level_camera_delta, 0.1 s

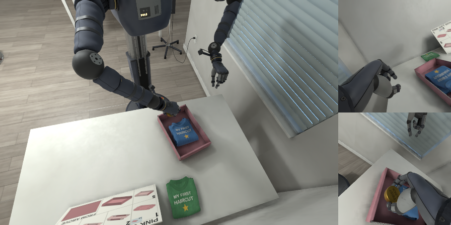R 47 788 495, 1 100 8, 96 -3 27, 43, tips 15 16 124, 24 75 125, 6 74 125, -10 43 56, -22 42 51. L 303 665 612, -6 84 -54, -32 50 81, 7, tips 15 -31 124, 15 -62 125, 6 -43 74, -10 -40 66, -21 -39 60. Base. Camera 1677, 4 85 53, 100 -5 0

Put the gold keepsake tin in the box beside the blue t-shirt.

R519504505500492500485t501516498i499492499m500493498r500500500l501499500 L499500500500500500499t500500500i499500500m500500500l501500500 B500500500
